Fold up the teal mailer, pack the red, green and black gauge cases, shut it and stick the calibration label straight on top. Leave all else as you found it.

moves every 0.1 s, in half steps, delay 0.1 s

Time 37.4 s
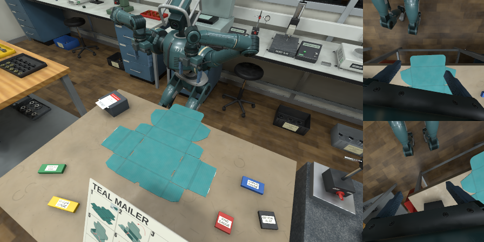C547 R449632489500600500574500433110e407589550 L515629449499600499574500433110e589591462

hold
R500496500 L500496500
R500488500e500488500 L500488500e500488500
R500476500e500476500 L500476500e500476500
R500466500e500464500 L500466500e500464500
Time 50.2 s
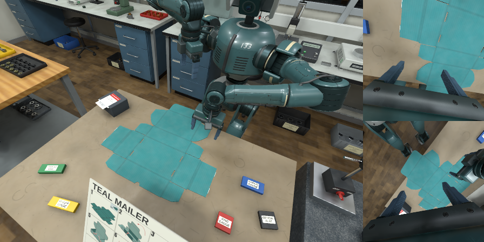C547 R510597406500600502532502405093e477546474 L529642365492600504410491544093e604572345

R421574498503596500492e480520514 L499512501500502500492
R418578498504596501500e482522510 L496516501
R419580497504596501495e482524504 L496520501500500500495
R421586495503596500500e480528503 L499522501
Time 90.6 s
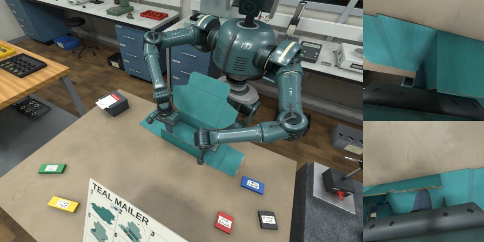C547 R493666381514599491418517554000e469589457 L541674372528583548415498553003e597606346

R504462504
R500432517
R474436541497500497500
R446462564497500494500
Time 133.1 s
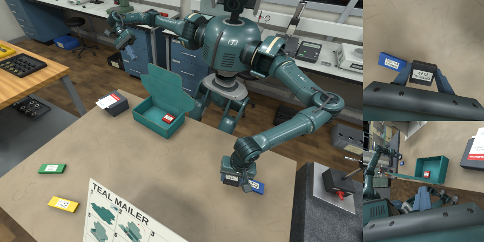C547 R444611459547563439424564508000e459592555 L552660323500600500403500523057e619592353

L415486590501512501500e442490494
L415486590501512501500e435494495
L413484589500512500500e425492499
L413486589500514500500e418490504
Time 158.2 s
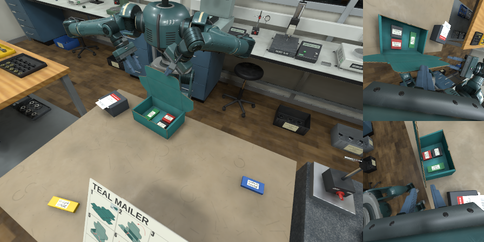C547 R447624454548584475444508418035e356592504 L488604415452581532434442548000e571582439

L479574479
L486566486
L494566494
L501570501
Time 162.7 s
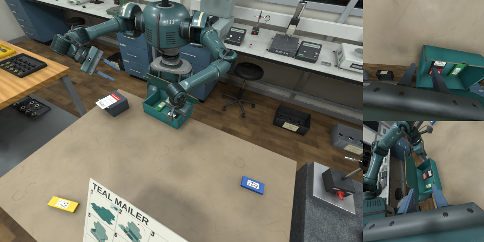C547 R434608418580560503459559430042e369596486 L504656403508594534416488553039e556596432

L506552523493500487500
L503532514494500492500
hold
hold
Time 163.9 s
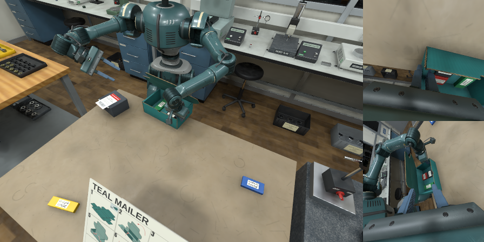C547 R434608418580560503459559430042e369596486 L506666407517594529415499553010e556600433

L499500501500500500495
L499500501500500500495
L494500497500500500495
L479498485
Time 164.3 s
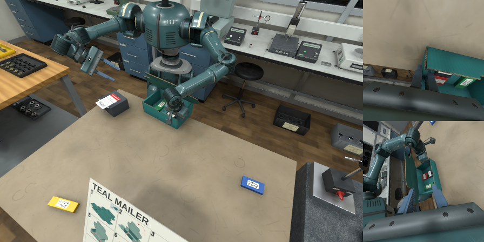C547 R434608418580560503459559430042e369596486 L505666407517594529416499554009e556600433

L463498469500498500500
L454498461
L453498462500496500500
L454498464
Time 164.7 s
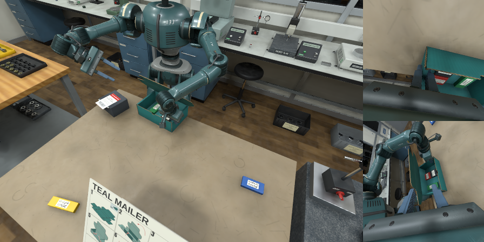C547 R434608418580560503459559430042e369596486 L498666400517594530415498553009e547600431

L453498462500498500500
L454498464500498500500
L459498468
L476498479500498500500
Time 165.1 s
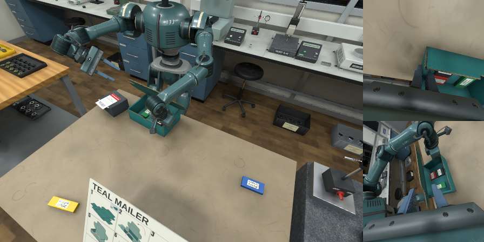C547 R434608418580560503459559430042e369596486 L488666392516594530414498551009e531601430

L490498490
hold
hold
hold
R524522501503502500494
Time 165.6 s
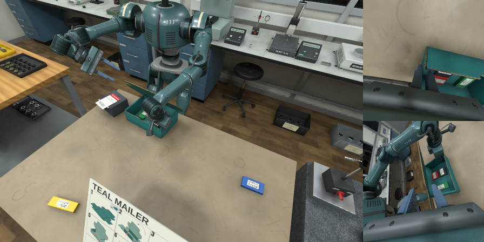C547 R434608418580560503459559430042e369596486 L486666390516594530414498551009e524602431

R550544504504502499486
R558550504504502499500
R554546502503502497491
R548540502
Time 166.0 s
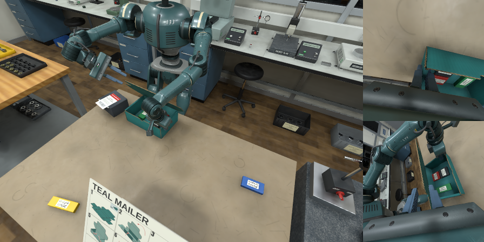C547 R442615418580559504458561432028e371600485 L486666390516594530414498551009e524602431

R542532502500502500493
R527518501
R510506501500500500495
hold
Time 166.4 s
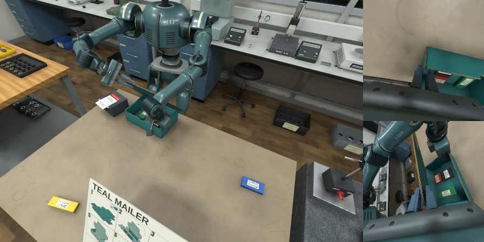C547 R451622419581559503458561433013e373603484 L486666390516594530414498551009e524602431

R500500500500500500494
hold
hold
hold
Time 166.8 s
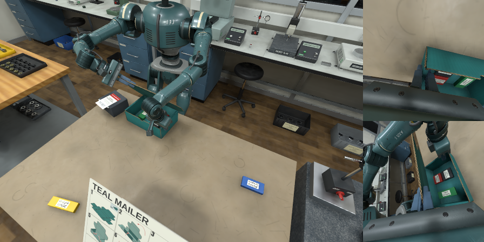C547 R451622419581559503458561433002e373603483 L486666390516594530414498551009e524602431

R500498503501500499500
R504496507515500490500
R507494513531500480500
R510494518538500476500
R514494522538500476500
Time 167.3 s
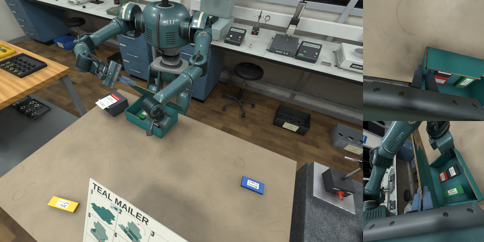C547 R452622420585551511464573442002e374605483 L485666390516594530414498551009e524602431

R517494528539500474500
R520496531539500474500 L500500500
R522500535539500474500
R524502541539500474500
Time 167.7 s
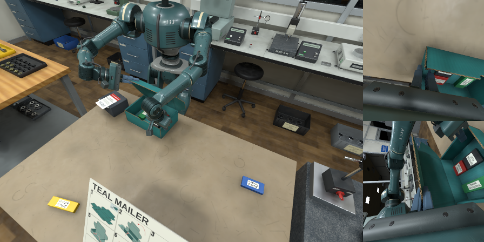C547 R455621426593530522478591466002e376611483 L485666390516594530414498552009e524602431

R527506544539500474500
R529510548538500476500
R532516551537500477500
R532522553535498478500
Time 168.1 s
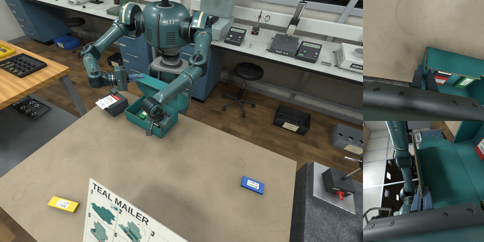C547 R461621435596505527496600494002e376620488 L485666390516594530414498552009e524602431

R532528553529498481500
R529528548525498486500e498538531
R517522531515500493500e496520518
R503512508503500500500
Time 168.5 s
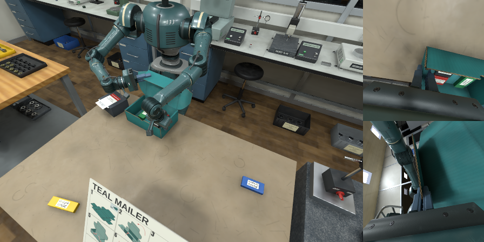C547 R467625445595486527510598516002e375630495 L486666390516594530414498551009e524602431

R491498489485500510500
R483488475471500519500
R478484468462500524500
R480484469462500524500
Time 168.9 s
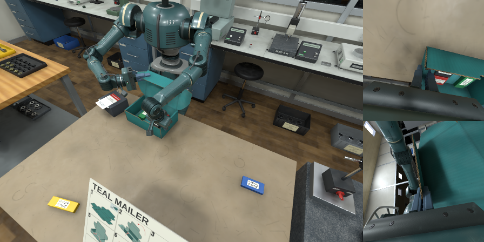C547 R466623442596498528502600503002e374627493 L486666390516594530414498551009e524602431

R481486471462500524500
R481488471462500524500
R481488471462500524500
R483490475465500522511
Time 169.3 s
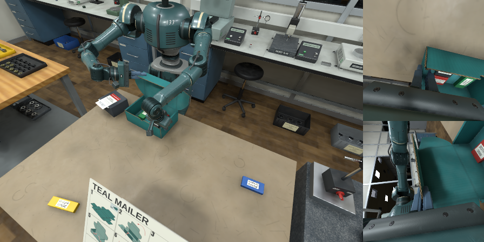C547 R462620436594522525484596475002e373617488 L486666390516594530414498551009e524602431

R489494483478500514500
hold
hold
R500498500500500500513
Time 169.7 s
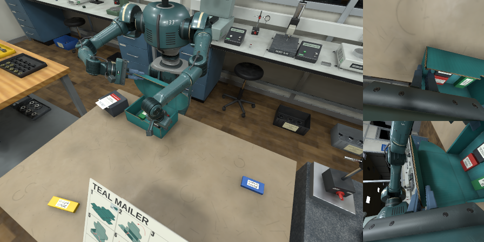C547 R460619433592533521476590463013e372612487 L486666390516594530414498551009e524602431

hold
hold
hold
R496498499500500500505
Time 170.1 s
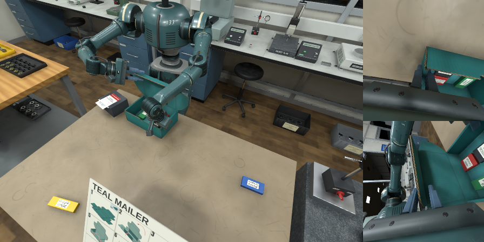C547 R460619433592533521476590463026e372612487 L486666390516594530414498551009e524602431

R469488492
R439478485499500499505
R426474484
R431476485
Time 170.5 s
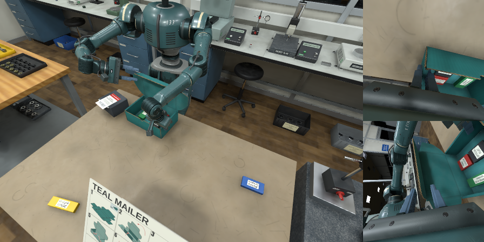C547 R451616431592533521477590462036e371610488 L486666390516594530414498551009e524602431

R456484491
R482494496
hold
R500500500
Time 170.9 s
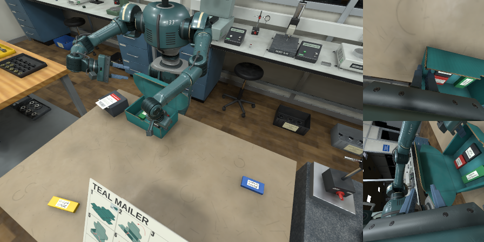C547 R443613429592533521477590462036e369608489 L486666390516594530414498551009e524602431

hold
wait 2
R493510541478498520500 L500498500500500500510
R487520579455496540500 L500498500500500500519
R483524589445496547500
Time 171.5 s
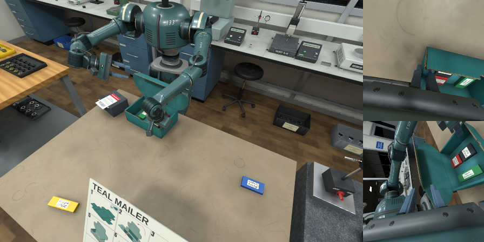C547 R442614435588544518469582452036e367607491 L486666390516594530414498551016e524602431

R485524578445494547500e448458573 L499494501500500500511
R491528567444494549500 L497468497496500507500
R495528554444494549500 L499438493493502516500
R500526542445494547500 L520432483492504517500
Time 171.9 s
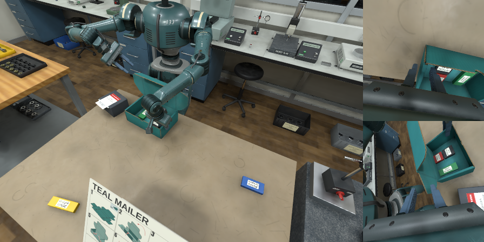C547 R440620451566575495448541425036e355599507 L485661390513595528414496552032e526600430

R502524533450494546500 L544438473492508517503
R503514517469496529500 L566442472489520517500
L578438481486536517500
R500500500499500501500 L585434491482550519500
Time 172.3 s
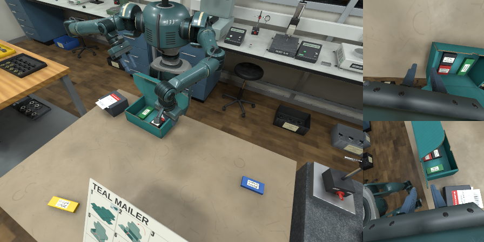C547 R440624457546585473445503416036e353594511 L496647385503598519422490562035e541593429

L583430501480560523500
R500500500 L576432510482568527500
L565436516483572531500
L548448525488574535500
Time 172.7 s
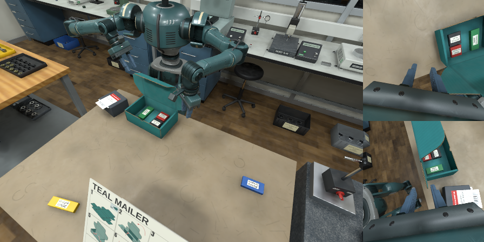C547 R440624457545585473445502416036e353594511 L513632386490599505460492591035e566588436

L533458535492576537500
L516468544496576538500e551504536
L501478554502574538500
L487488560509574537500
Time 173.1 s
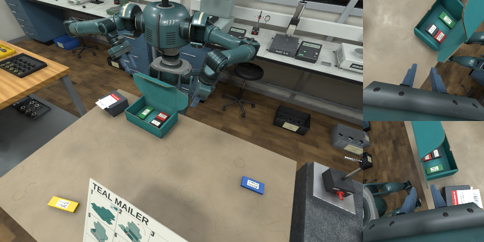C547 R440624457545585473445503416036e353595511 L519623394466594510516496599035e581588445

L478496560513570535500
L482500538509546523500
L492502517
hold
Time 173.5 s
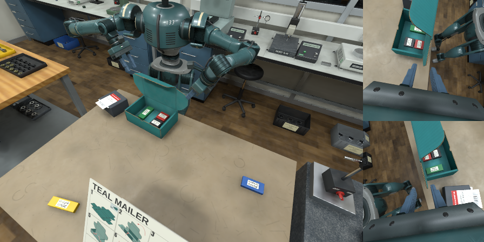C547 R440624457545585473445503416036e353595511 L515622404457585530555498584035e583591446

hold
hold
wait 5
R508520491500498500493 L490520510500500500495
R515540484500498500486 L479540519500498500488
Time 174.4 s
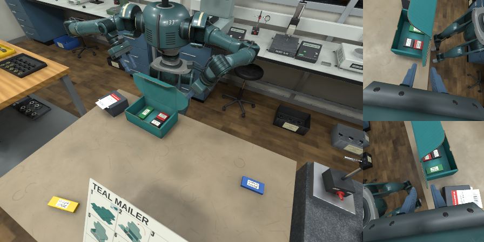C547 R440624456545585473445502416036e353595511 L515623405457585530555498584035e583592446

R518548479499498501500 L476550521
R517544480499498501485 L478544520499498501485
R511526489 L485526513
hold
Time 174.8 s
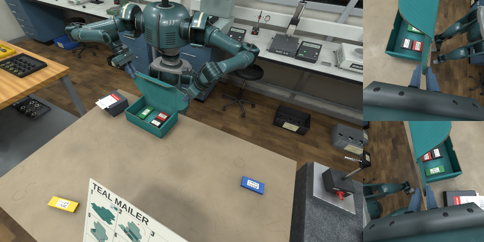C547 R444634452545585473447502415011e355599507 L510633409456585529553498585011e584595447

R500500500
R500500500500500500489 L500500500500500500489
hold
hold
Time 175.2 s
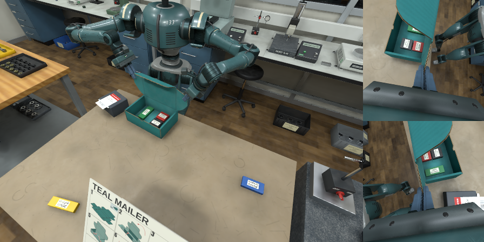C547 R444634452545585473447502415003e356600506 L510633409456585529553499585003e584595447

hold
R499500499499496499500 L499500499500504500500
R496500490499472499500 L491500492503528500500
R491500477499444499500 L483500483503554500500
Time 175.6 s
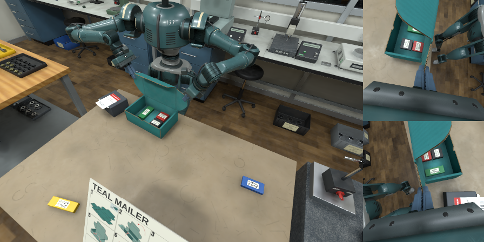C547 R444634452546585475450502414002e356600506 L510633409457585530556499583002e584595447

R491502469499432499500e518502467 L476500479503568500500
R495502468497430500500 L473500482501570501500
R500500469497432500500 L473498488501570501500e406482456
R502500469497432500500 L472498489501570501500e408464463
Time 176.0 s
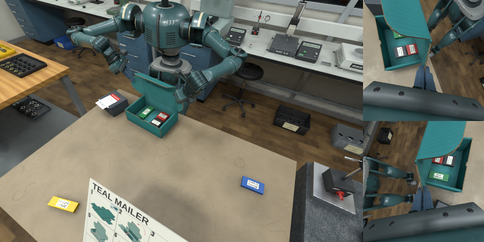C547 R442634446554584500497502400002e359601500 L505633405476584548589499546002e567596437

R505502469497432500500e526500462 L469498492501570501500e408454471
R508502469496436501512e557502433 L470498496501564499512e414458480
R511500472497462503500 L472496497501536499500e441470492
R512500473499494501523 L473498499500506500525e467478496
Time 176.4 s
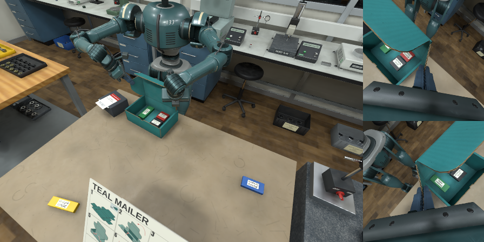C547 R443635440549584525543501410009e369601487 L498633403501584554600499501007e548588430

R511500474499522501500 L472500500497478500500e497492500
R512500473499540501514 L472500500497460500516e516502501
R514500474499556501500 L472502500500446500500e533504507
R512500479499566501503 L475502500499436499503e548504511
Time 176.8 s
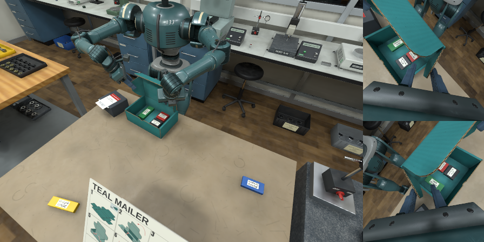C547 R446635434552584515525502403037e372601484 L493633403491584553598499519037e546585430

R510500484500570500500 L480502503497430500500e561498512
R508500489500564500500 L487502504499434501500
R506498494500542500500 L493500501500458500500
R500500500500518497507 L499498499501484501507
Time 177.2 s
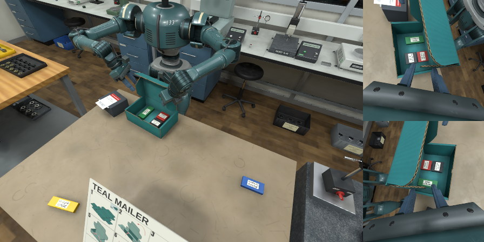C547 R448635431552585490479502402040e367600489 L489633403468585543578498562040e557585433

R480502512496512487500 L517502489510488510500
R462504524491518475508 L538504478519482518508
R455502537490524470500 L552502475521476521500
R457498541490524473510 L555498478520474522510
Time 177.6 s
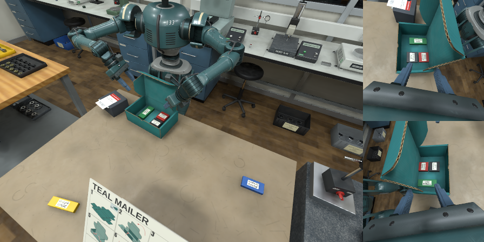C547 R442635435560577480467501406055e360603498 L494633400456577546571499571056e562588434

R455494543488526480500 L558494478514474520500
R454492544490526485504 L561494478510474515504
R478496545493518490500 L550496501504480510500
R509502545497510494500 L537502528503488506500
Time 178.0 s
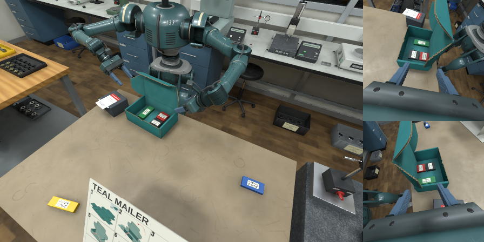C547 R433634444565566462449500414068e351605521 L507632396438566542556500583068e572592439

R536508543 L526506551
R544510541500502500500 L519508558
R533506527e499494496 L510506541500500500500
R514502511e499496499 L503502517
